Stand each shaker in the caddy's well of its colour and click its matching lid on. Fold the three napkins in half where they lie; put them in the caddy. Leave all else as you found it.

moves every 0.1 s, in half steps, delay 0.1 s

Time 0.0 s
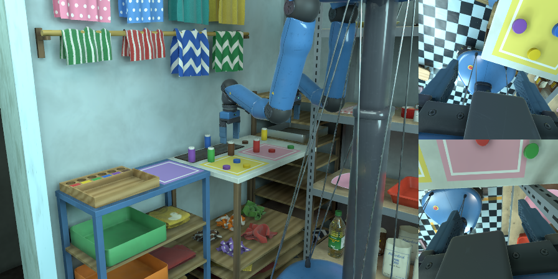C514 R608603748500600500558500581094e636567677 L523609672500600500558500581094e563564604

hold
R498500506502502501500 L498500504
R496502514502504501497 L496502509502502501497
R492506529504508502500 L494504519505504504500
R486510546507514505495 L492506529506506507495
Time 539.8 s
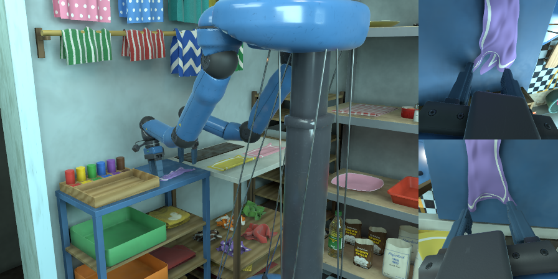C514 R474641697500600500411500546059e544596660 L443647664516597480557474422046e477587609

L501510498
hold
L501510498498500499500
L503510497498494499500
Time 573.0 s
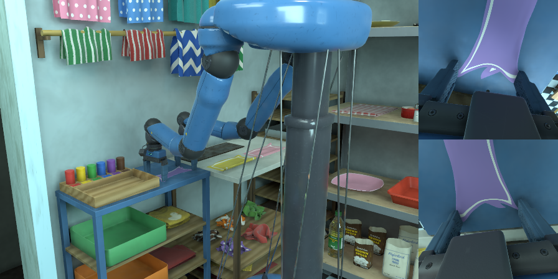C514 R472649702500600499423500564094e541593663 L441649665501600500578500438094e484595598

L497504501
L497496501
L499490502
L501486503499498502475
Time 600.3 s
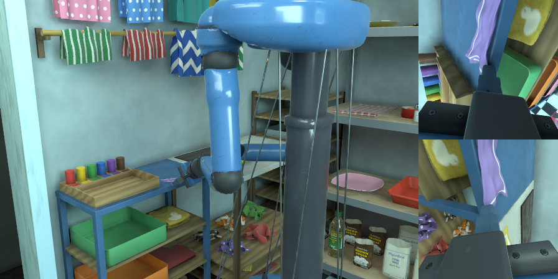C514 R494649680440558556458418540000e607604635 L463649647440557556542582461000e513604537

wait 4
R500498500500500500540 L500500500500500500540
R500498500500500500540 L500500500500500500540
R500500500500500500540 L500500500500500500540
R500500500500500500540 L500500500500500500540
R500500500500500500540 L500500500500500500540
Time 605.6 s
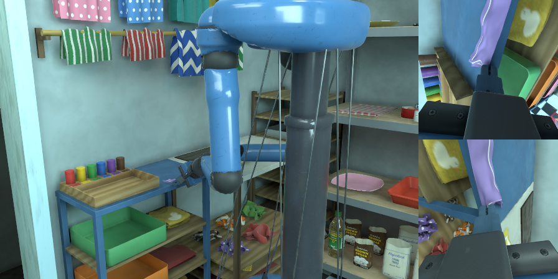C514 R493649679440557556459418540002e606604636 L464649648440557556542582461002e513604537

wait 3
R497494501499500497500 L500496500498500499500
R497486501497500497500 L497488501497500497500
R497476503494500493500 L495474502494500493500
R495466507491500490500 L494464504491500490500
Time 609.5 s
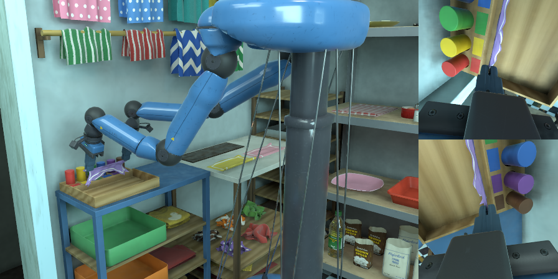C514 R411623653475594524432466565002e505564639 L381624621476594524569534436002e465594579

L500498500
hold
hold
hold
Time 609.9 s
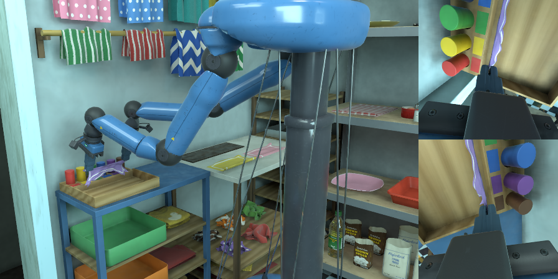C514 R410623653475594524432466565002e505564639 L381623621475594523569534436002e465594579

hold
hold
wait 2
R500500500498500499500
hold
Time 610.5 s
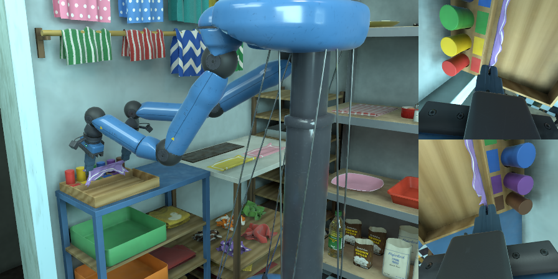C514 R410623653475594524432466565002e505564639 L381623621475594523569534436002e465594579

R500500500 L500502500
R500504500502500501500 L500504500501500503500
R500508500505500504500 L500508500503500503500
R500514500506500507500 L500514500505500504500
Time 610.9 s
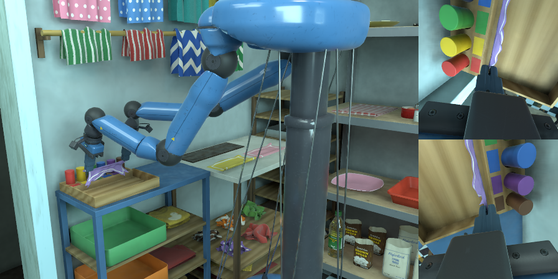C514 R410623653475594523432466565002e505563639 L381624621475594524569535436002e466595578

R500520500506500507500 L500520500508500508500
R502524501508500508500 L503524499508500508500
R504524495508500508500 L503524497508500508500
R508524492507500505500 L507522494506500507500
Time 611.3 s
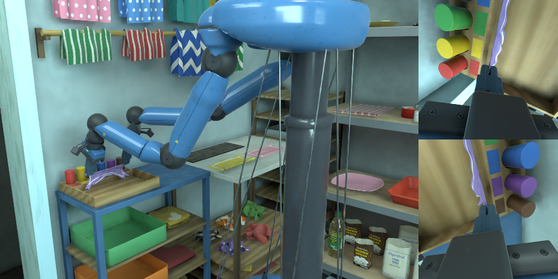C514 R410627653470591528434459563002e507568638 L381628621470591528567541438002e469597576

R511522490503498503500 L511520490505500504500
R515520487503500503500 L515520487503500503500
R515518487 L515518487
R515516487501500503500 L515518485501500503500
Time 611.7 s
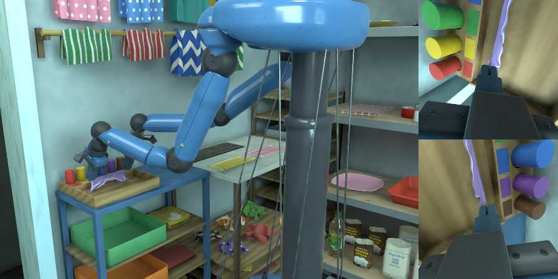C514 R412633651467589531435455561002e511573636 L383633619467589532565546439002e475600573

R515518485 L515518485
R515518485502500501500 L517518486
R517518486 L516518487
R517518486 L515518487
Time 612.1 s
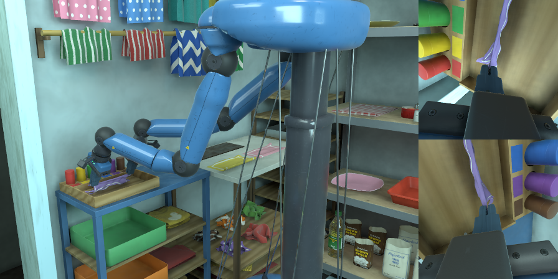C514 R416637648466588532436453561002e515577634 L386637616466588532565547440002e480602571

R515518485 L515518485
R515518485 L515518485
R515518485 L515518485
R517518486 L517518486
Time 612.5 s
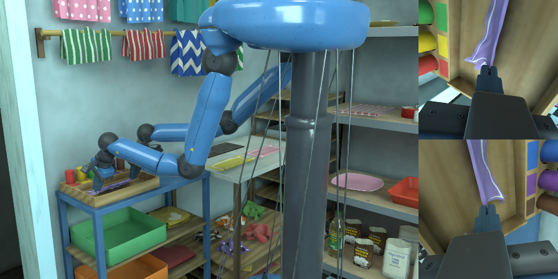C514 R419641644466588532436453561002e518581633 L390642613466588532565547440002e484604569

R515516487 L515516487
R514514489 L515514487
R510510491 L511510490
R505508493 L507508494
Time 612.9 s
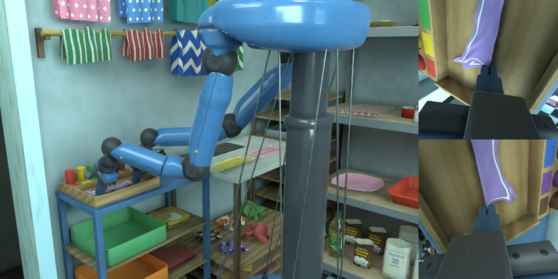C514 R422644641466588532436453561002e521583632 L393645610466588532565547440002e488605567

R504504495 L503504497
R503502497 L504504495
R503500497498500499507 L504504495499500497507
R503498497495500496500 L504504495496500494500
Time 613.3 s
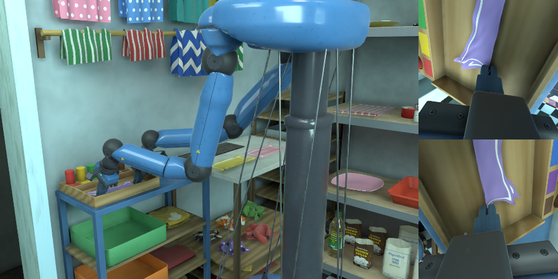C514 R423646640466588532436453561002e522584631 L394646609465588532564547440002e490605566

R501496498491500490518 L504500495490500489518
R500492500487500485500 L504496495485500485500
R503492497482500481514 L506494496481500479524
R507488494479500478500 L509492495480500476500
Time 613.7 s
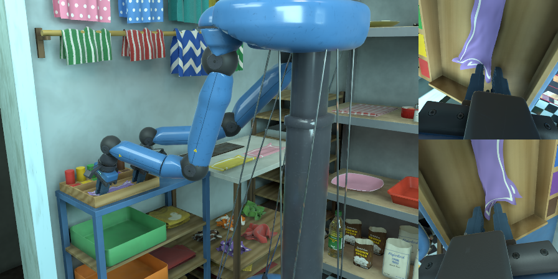C514 R424645640472592526433462564020e519581632 L394645608472592526567539437019e486604568

R505480493479500478500 L507482494481500479500
R501472498482500481500 L500470500482500481500
R498462504483500484516 L496460505483500484516
R496456505485500485500 L493456506487500485500
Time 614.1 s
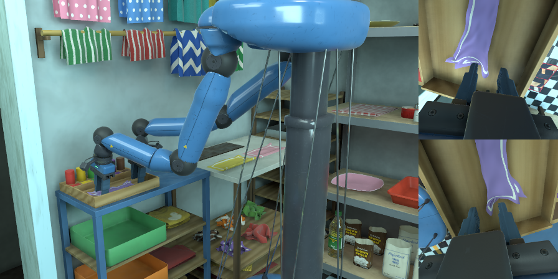C514 R425641639487598512429482568034e512573635 L395642607488598512572517433034e476600573

R492454509489500486523 L492456508489500486522
R489460510489500486500 L489458510489500486500
R492470509490500489517 L490468509490500489516
R493480506 L493482506
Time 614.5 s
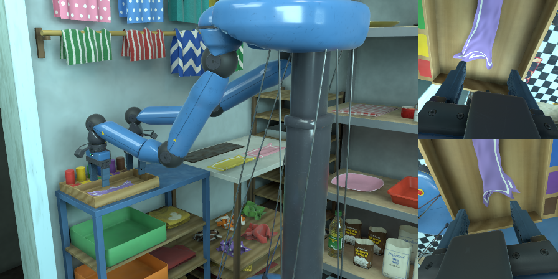C514 R423632641498600502428497569070e503561639 L394632609498600503573503432070e466595578

R497490503 L498492504
hold
hold
hold
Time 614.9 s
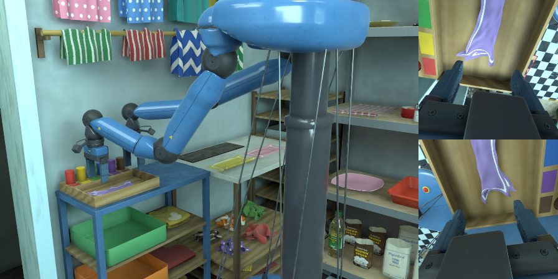C514 R422629642500600499427501569080e501556640 L393630610501600500573500432080e463593580

hold
hold
R502498501 L502498501 B500501500
R505498504 L503498503 B500503500
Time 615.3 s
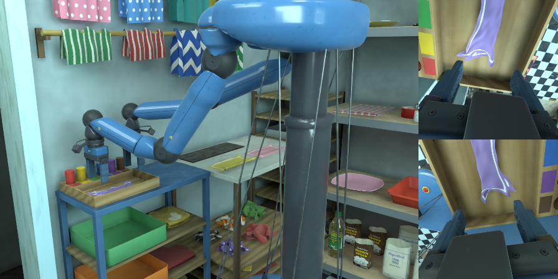C514 R422629642500600500427500569080e501556640 L393630610501600500573500432080e463593580

R508500506 L506500507 B500504500
R509502508 L509500508 B500506500
R510500511 L510500511 B500508500
R513500515 L511500514 B500510500
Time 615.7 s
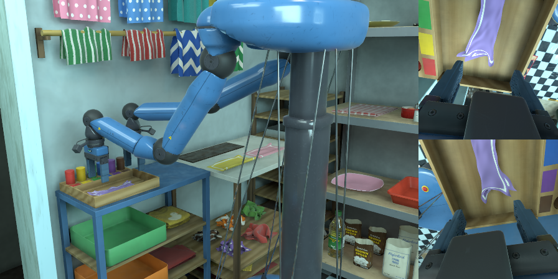C514 R422629642500600500427500569080e501560640 L393630610500600500573500432080e463593579

R515500515 L515500515 B500511500
R517500516 L519498517 B500512500
R518500519 L520498520 B500513500
R522500520 L520500520 B500514500
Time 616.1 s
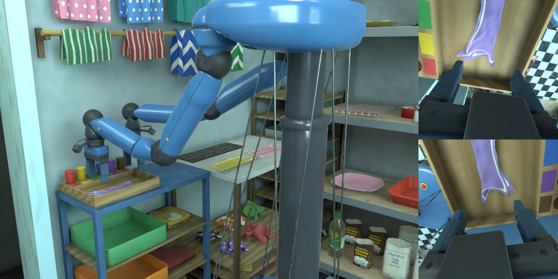C514 R422629642500600500427500569080e502566638 L393630610500600500573500432080e461594577

R524500521 L519500521 B500515500
R521500522 L521500522 B500516500
R521500522 L521500522 B500516500
R521500522 L521500522 B500516500
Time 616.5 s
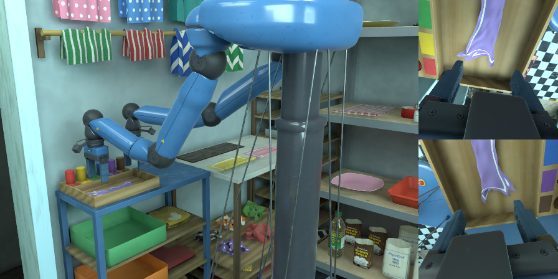C514 R422629642500600499427500569080e502572635 L393630610500600500573500432080e459595573

R521498522 L524498521 B500515500
R522500520 L524498521 B500514500
R520500520 L520500520 B500514500
R520500520 L518500519 B500514500
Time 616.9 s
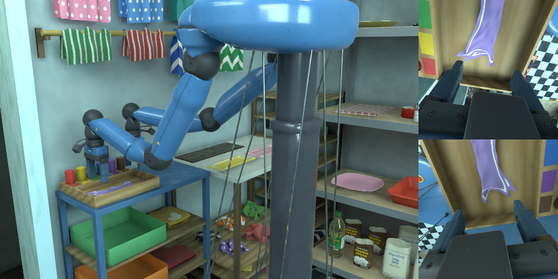C514 R422629642500600500427500569080e501577632 L393630610500600500573500432080e457596570

R516498518 L516500518 B500512500
R513500515 L513500515 B500510500
R513500515 L513498515 B500509500
R512500512 L512498512 B500508500
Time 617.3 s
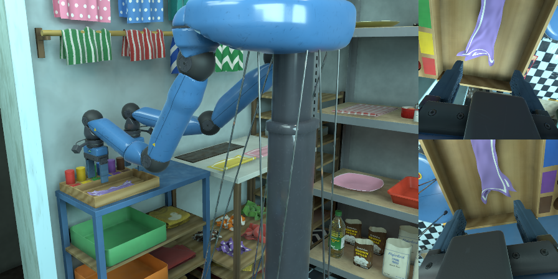C514 R422629642500600500427500569080e501580630 L392630610501600500573500432080e455596567

R509500508 L508500508 B500506500
R505498504 L504500506 B500504500
hold
R502500501
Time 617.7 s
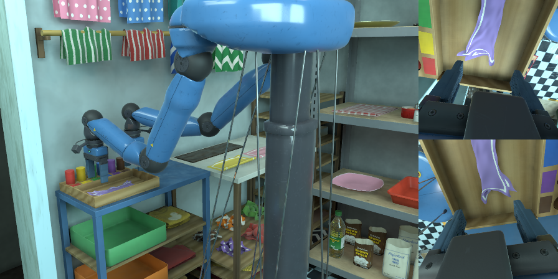C514 R422629641500600500427500569080e500581629 L392630610501600500573500432080e454596566

L502498501
hold
hold
hold
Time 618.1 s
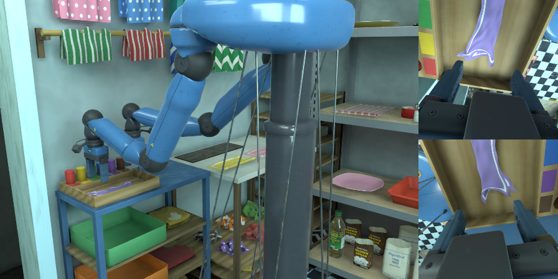C514 R422629642500600500427500569080e500581629 L392630610500600500573500432080e454596566

R497506501500496500467 L498504499500502500465
R497512503500492500500 L497510501500506500500
R496522505500484500500 L492522503500512500500
R493532506500476500500 L489532504500518500500
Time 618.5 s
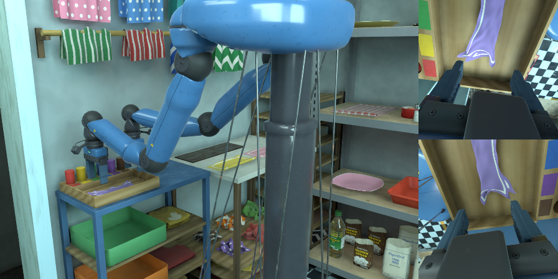C514 R421631642500600500424500565064e500581629 L392631610500600500571500429072e454596566

R489538506500474500500 L487534505500520500500
R489536506502476501500 L488532503499520502500
R493524506501482503500 L490524502501514503500
R497512503499488502500 L497514501502508501500
